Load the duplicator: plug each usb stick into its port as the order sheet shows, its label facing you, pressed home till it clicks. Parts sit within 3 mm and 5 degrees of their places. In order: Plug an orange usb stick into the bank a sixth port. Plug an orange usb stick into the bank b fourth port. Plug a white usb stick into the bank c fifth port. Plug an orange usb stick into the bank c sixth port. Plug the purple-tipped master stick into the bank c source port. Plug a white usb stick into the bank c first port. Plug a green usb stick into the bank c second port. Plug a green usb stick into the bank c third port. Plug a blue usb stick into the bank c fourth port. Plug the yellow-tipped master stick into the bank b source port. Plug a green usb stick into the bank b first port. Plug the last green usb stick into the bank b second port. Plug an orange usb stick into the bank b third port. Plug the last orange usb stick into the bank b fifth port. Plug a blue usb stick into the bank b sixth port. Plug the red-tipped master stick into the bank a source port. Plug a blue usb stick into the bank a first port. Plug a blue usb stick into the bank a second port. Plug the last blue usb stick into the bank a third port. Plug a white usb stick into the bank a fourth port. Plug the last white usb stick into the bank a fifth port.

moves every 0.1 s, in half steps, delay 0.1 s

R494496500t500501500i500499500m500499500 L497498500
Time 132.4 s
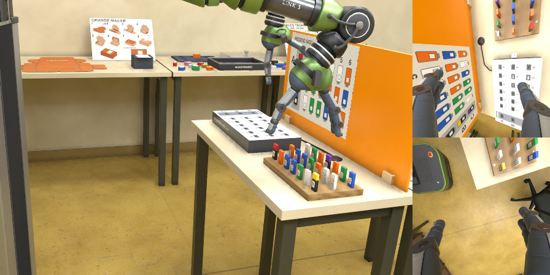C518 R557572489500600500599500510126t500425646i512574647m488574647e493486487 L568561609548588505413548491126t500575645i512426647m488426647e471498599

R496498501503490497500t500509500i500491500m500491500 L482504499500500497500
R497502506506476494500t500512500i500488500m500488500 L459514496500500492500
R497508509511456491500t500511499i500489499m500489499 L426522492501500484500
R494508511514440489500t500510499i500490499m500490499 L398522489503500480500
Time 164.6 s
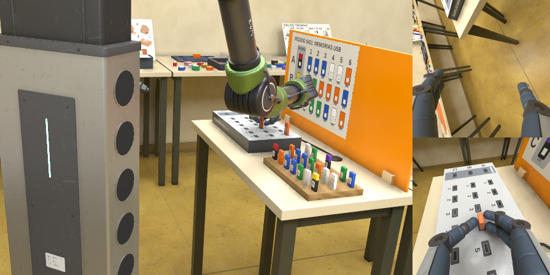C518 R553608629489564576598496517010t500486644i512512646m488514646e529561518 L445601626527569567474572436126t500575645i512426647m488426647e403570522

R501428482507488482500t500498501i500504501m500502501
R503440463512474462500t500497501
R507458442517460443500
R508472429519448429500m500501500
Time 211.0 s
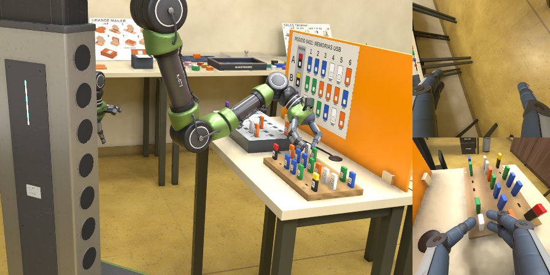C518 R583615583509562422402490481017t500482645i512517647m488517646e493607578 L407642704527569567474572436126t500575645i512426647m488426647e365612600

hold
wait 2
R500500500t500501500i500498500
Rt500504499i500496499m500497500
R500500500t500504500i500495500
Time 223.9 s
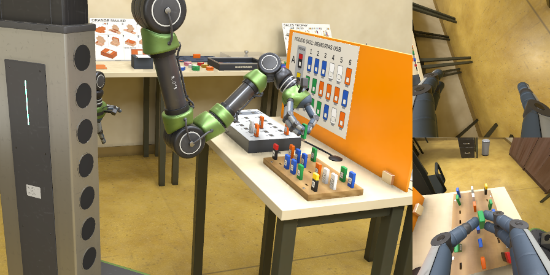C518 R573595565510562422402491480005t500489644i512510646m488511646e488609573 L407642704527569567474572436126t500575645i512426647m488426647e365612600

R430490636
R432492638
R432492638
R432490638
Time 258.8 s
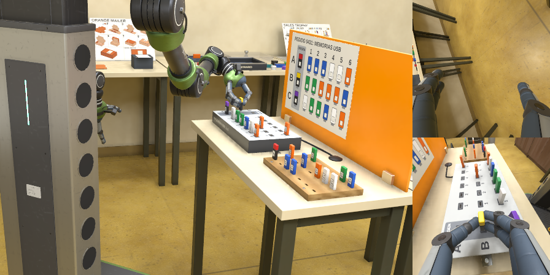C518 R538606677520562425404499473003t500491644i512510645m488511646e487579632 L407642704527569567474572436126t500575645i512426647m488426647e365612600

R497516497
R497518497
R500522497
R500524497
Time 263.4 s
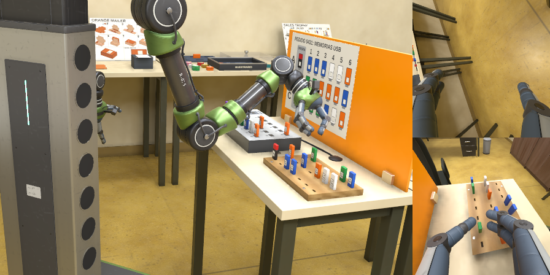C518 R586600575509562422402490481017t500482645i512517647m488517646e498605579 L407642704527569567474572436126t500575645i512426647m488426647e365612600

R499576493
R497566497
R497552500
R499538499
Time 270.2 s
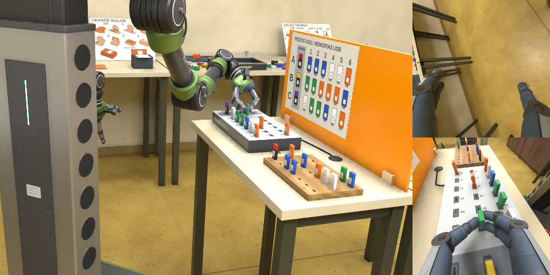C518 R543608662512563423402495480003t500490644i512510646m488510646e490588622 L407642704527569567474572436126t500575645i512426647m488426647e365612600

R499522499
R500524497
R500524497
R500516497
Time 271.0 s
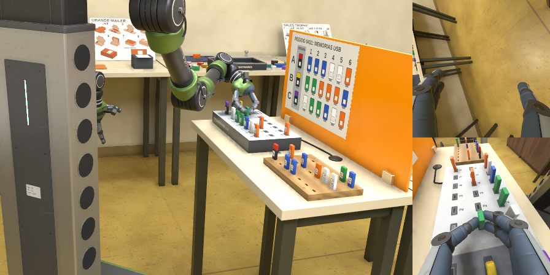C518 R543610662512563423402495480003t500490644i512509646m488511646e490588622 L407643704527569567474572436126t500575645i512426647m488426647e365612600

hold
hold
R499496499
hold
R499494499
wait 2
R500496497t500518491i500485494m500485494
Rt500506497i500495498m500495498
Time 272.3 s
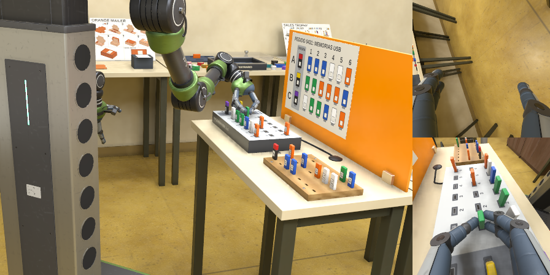C518 R543610662512563423402495480007t500488644i512512646m488513646e490588621 L407642704527569567474572436126t500575645i512426647m488426647e365611600

R499446499
R501430496t500498500i500503500m500502500
R510428479t500498501
R519436455t500498501i500502500m500501500
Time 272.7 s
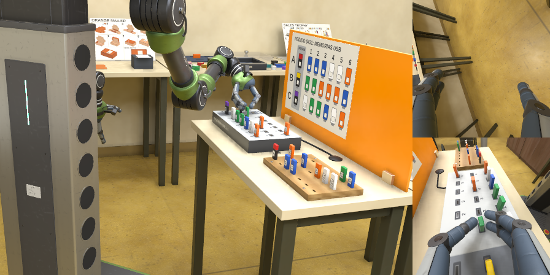C518 R543603662512563423402495480013t500485644i512515646m488515646e490587622 L407642704527569567474572436126t500575645i512426647m488426647e365611600

R532456422t500498501m500501500
R544478395499500501500i500501500
R553494375
R558502367t500499500
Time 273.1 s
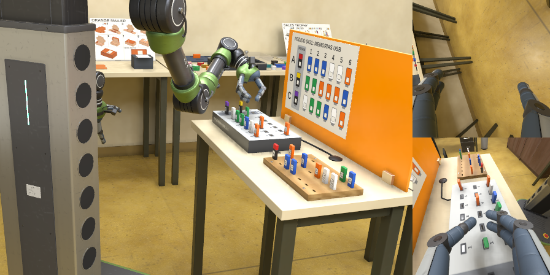C518 R547595652512563423402495480016t500483645i512516646m488516646e492590618 L407643704527569567474572436126t500575645i512426647m488426647e365612600

R558506364499500501500
R560508362
R558508361
R560508362499500501500
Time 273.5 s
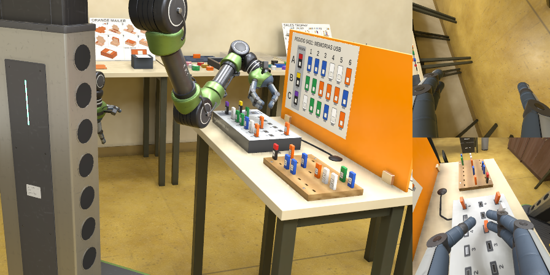C518 R557596631511563423402493480018t500482645i512517646m488517646e494598605 L407642704527569567474572436126t500575645i512426647m488426647e365612600

R560508362
R558506364
R558506364
R557506362
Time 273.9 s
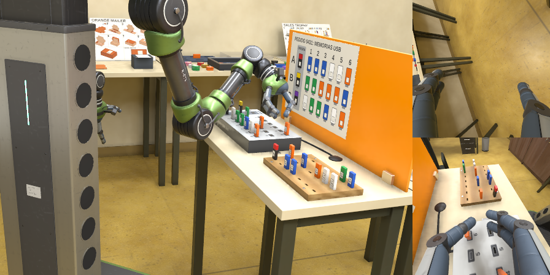C518 R567597610510563423402492481018t500482645i512517646m488517646e494603592 L407642704527569567474572436126t500575645i512426647m488426647e365612600

R558508361499500501500
R558508361
R558508364
R558508364
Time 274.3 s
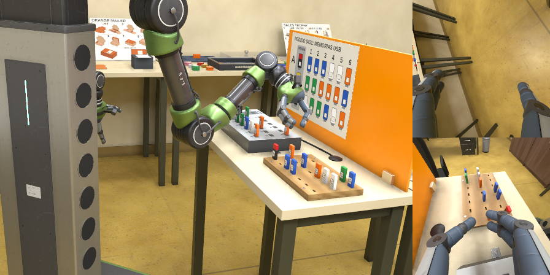C518 R576598588510563423402491481018t500482645i512517646m488517646e495606582 L407642704527569567474572436126t500575645i512426647m488426647e365612600

R558506364
R558506364
R557508362499498501500
R557508365
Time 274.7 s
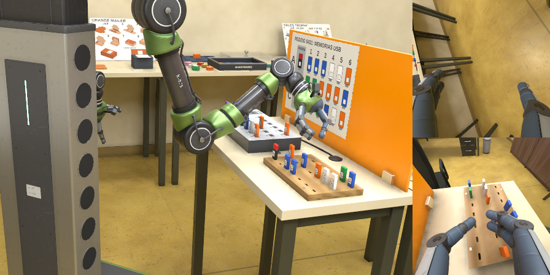C518 R586600566509563423402491481018t500482645i512517646m488517646e496607575 L407642704527569567474572436126t500575645i512426647m488426647e365612600

R554512371
R549518382
R537536411500500500500
R524552439
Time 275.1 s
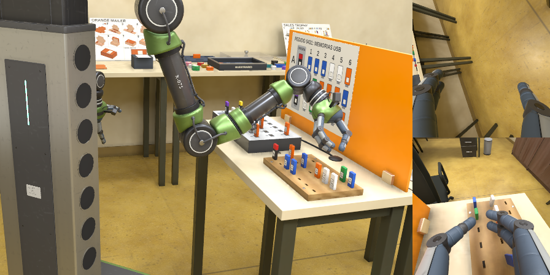C518 R595602546509563423402490481018t500482645i512517646m488517646e499607569 L407642704527569567474572436126t500575645i512426647m488426647e365612600

R512560467
R504560484
R500550494
R499538499
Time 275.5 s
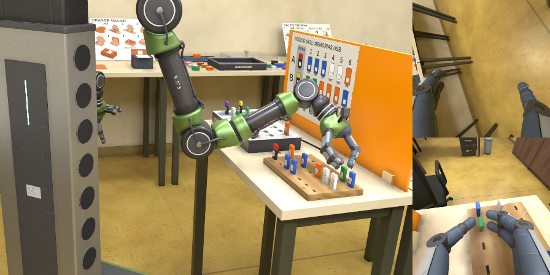C518 R598611538508563423402490481018t500482645i512517646m488517646e497607567 L407642704527569567474572436126t500575645i512426647m488426647e365612600

R497522500
hold
hold
hold
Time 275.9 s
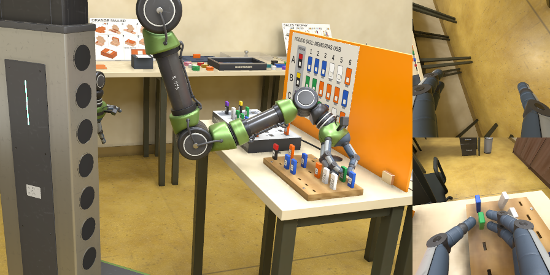C518 R598616538509563423402490481018t500482645i512517646m488517646e495608566 L407642704527569567474572436126t500575645i512426647m488426647e365612600

hold
R499498499
hold
hold
R499500499
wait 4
R497500500t500503499i500498499m500498499
Rt500503500i500497500m500497500
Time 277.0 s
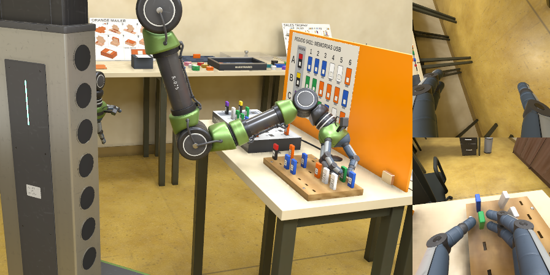C518 R598616538509563423402490481018t500482645i512517646m488517646e495608566 L407642704527569567474572436126t500575645i512426647m488426647e365612600

Rt500504500i500496500m500496500
R499500499t500504501i500496501
Rt500504500i500496500m500496500
Rt500502500i500499500m500499500
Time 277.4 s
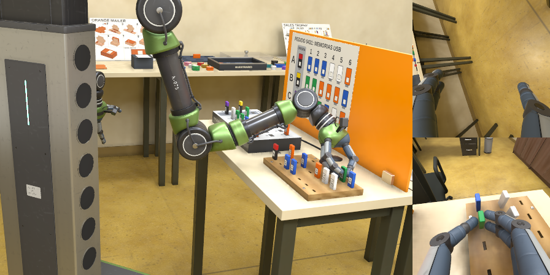C518 R598617538509563423402490481009t500487646i512513647m488513646e495608566 L407642704527569567474572436126t500575645i512426647m488426647e365612600

Rt500505498i500496499m500496499
Rt500508497i500494498m500494498
R499496499t500508496i500493497
R499484499m500493498
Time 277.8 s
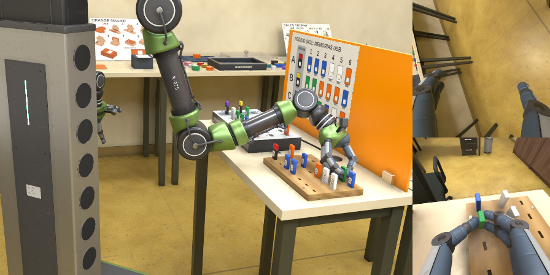C518 R598617538509563423402490481005t500489645i512511646m488511646e495608566 L407642704527569567474572436126t500575645i512426647m488426647e365612600

R497466500t500507497
R497444500i500494498
R497428500
R497416503
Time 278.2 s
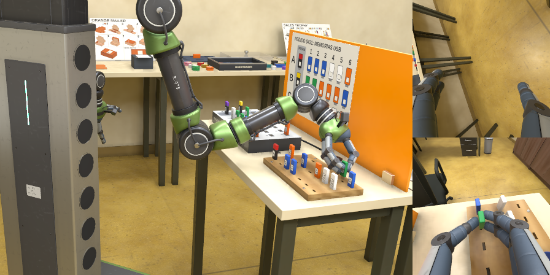C518 R598611538509563423402490481005t500489645i512511646m488511646e496607566 L407642704527569567474572436126t500575645i512426647m488426647e365612600

R493414510
R479428538
R465444570
R451464601
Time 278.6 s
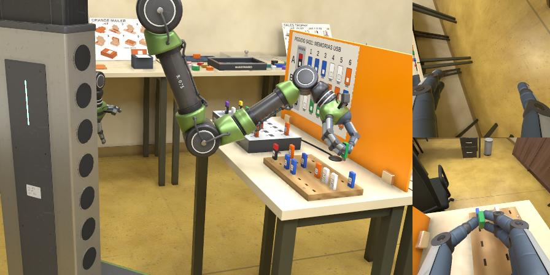C518 R597599541509563423402490480005t500489645i512511646m488510646e501606568 L407642704527569567474572436126t500575645i512426647m488426647e365612600

R444478619
R439486628
R436488631
R436488631
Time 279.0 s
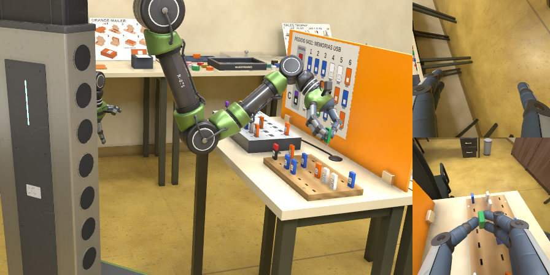C518 R588596560509563423402490480005t500489645i512511646m488510646e499606573 L407642704527569567474572436126t500575645i512426647m488426647e365612600

R437490632
R436490633
R436490633500500500500
R436490633
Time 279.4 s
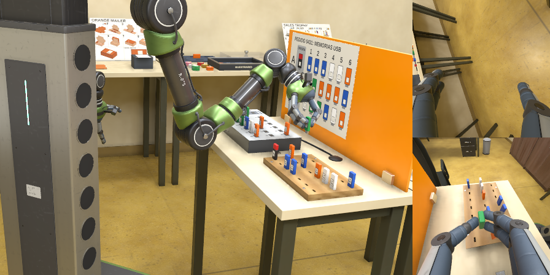C518 R579594581509562422402490480005t500489645i512511646m488510646e497606580 L407642704527569567474572436126t500575645i512426647m488426647e365612600

R437488632
R437490632
R437490632
R436490633
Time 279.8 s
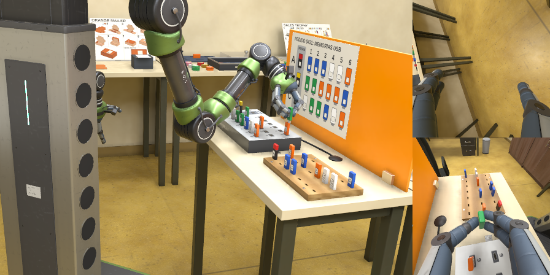C518 R569593602510562422403490480005t500489645i512511646m488510646e496604589 L407642704527569567474572436126t500575645i512426647m488426647e365612600

R436488633
R436488633
R437490632501500499500
R439490631
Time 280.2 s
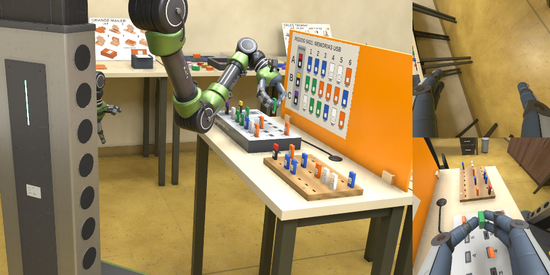C518 R559591624510562422402490480005t500489645i512511646m488510646e495599601 L407642704527569567474572436126t500575645i512426647m488426647e365612600

R439492628
R442496622
R447508608
R462530578t500507498m500493497
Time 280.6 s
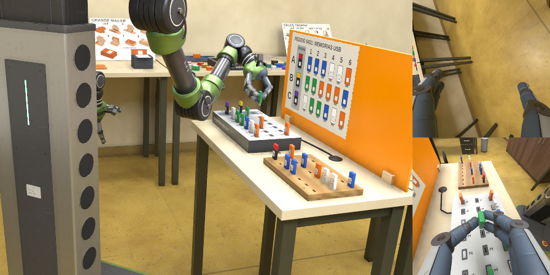C518 R550590645510562422402491480005t500489645i512511646m488510646e494593613 L407642704527569567474572436126t500575645i512426647m488426647e365612600

R476552547
R487564521
R494564506
R497552500
